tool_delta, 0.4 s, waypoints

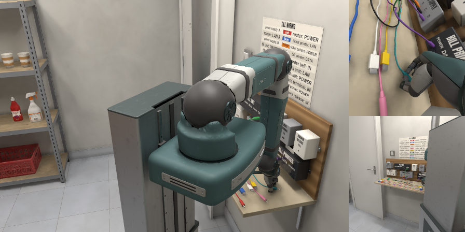R 382 786 961, 17 98 -8, 45 -1 90, 0, tips 18 34 106, 19 56 108, 6 43 69. Base. Camera 1664, -1 41 91, 100 3 0

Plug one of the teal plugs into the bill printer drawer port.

R498501501494480477499t501503499i501498499m500500501 B500500500
